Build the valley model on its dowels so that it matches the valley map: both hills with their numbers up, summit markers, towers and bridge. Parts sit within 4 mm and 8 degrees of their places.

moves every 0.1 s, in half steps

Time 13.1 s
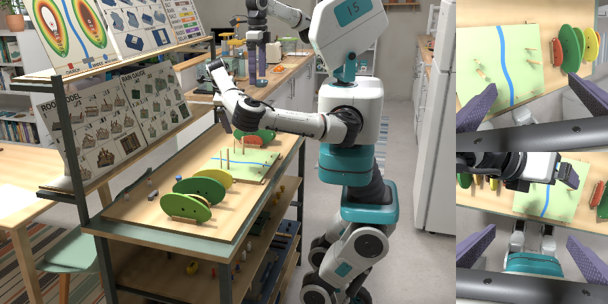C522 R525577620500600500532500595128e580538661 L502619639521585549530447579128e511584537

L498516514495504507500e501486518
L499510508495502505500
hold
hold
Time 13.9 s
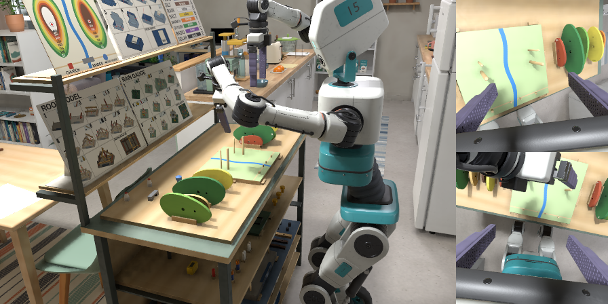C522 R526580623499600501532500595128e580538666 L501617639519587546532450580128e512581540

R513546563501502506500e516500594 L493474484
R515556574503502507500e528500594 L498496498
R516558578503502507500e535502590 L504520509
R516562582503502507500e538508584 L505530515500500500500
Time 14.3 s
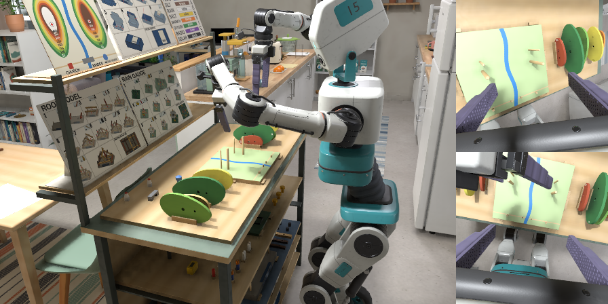C522 R529593640493600502533500594128e586538687 L501618639519587546532450580128e512580539

R518562582503502507500e538514580 L505528515
R518562582503502507500e539518576 L504516509
R518562582503502507460e540522572
R518562582503502507460e539528568
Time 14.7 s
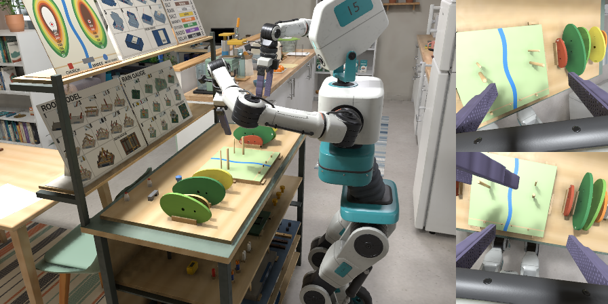C522 R533607659487599504535500594128e595542705 L501621641519587546532450580128e511582540

R516562580503502507460e539532564 L500502500
R516562580505502507500e542534560
R518562582505502507500e542538558 L500500500
R518562582503502507460e544548559
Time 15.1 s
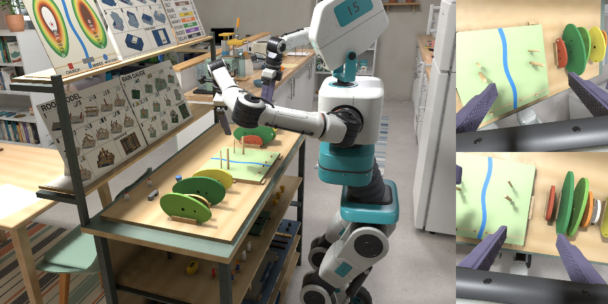C522 R536621677482598507536500593088e605551719 L501621641519587546532450580128e511582540

R516562580503502507460e539566564
R514560578503502507460e538570560
R514558572503502507460
R510550555503500505460e529554534
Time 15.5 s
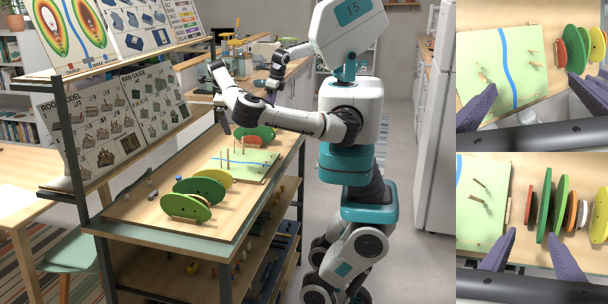C522 R540634694477597508537501593049e614565732 L502621641519587546532450580128e511582540

R504538535504500503466e512544523
R499522518e504526513
R499510506
R500504502
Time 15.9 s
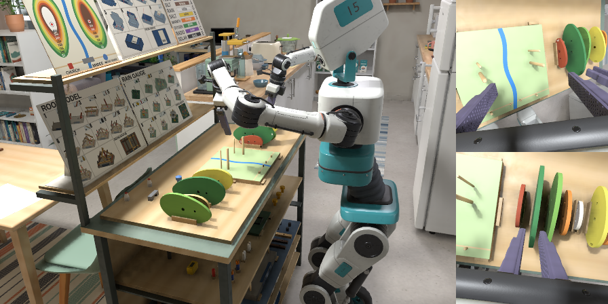C522 R540639697476597509537500593024e616572736 L501621641519587546532450580128e511582540

hold
hold
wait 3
R498510500
R496522501
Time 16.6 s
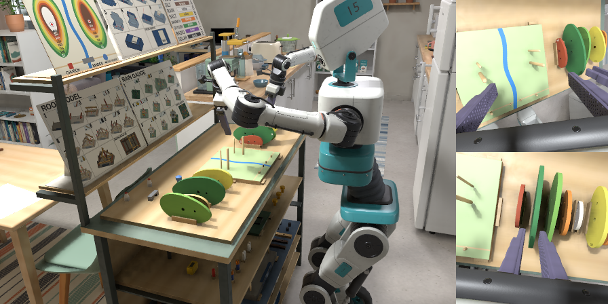C522 R539640697476597510537500593024e616572736 L502621641519587546532450580128e511582540

R493534505500502500500
R491542506
R491544506
R491538504
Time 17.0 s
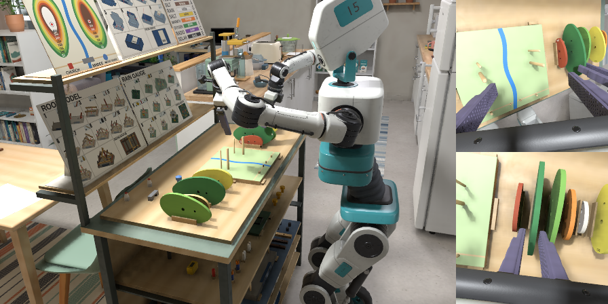C522 R537649698476597510538500593024e613575737 L501621641519587546532450580128e511582540

R493526503e491518504
R498516502e495518505
hold
hold
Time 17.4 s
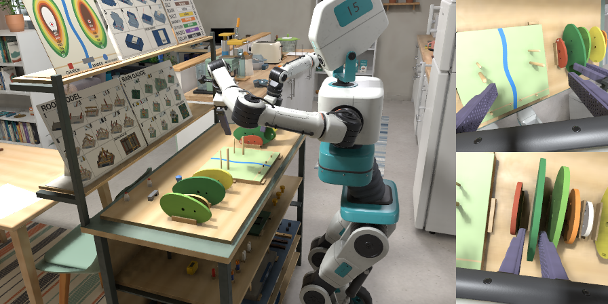C522 R537653699476597510538500593024e612578737 L501621641519587546532450580128e511582540

hold
R500500502500500500476
hold
R500500500
hold
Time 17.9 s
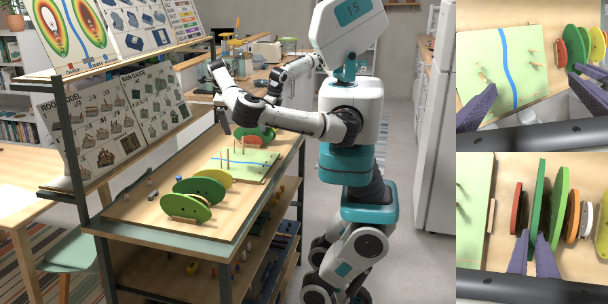C522 R537652699476597510538500593010e612578737 L501621641519587546532450580128e511582540

hold
hold
R498496500
R500490500
R500474500498500502500
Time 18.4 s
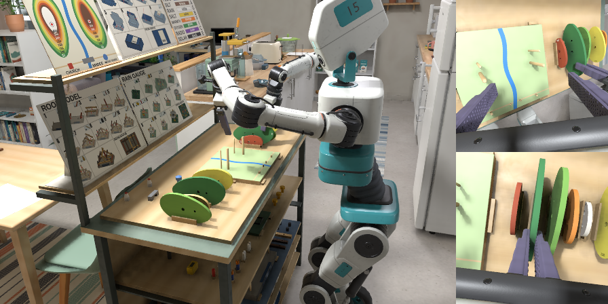C522 R537652699476597510538500593009e612578737 L501621641519587546532450580128e511582540

R500456498493500505500 L502500500
R498438498486500508500
R498424498477500512500
R494424489473502515500
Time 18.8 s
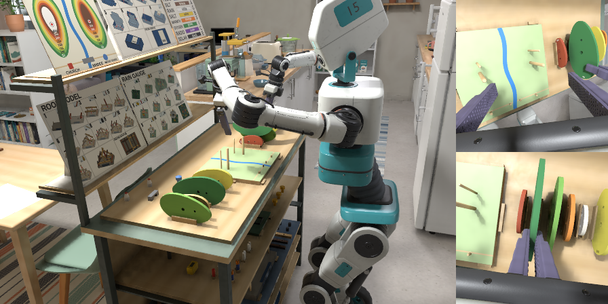C522 R536636698469595497538515591009e622581739 L502621641519587546532450580128e511582540

R489438472471502515500
R482456452469500515500
R474474432467500516500e510508502
R470488419465500516500e502502500
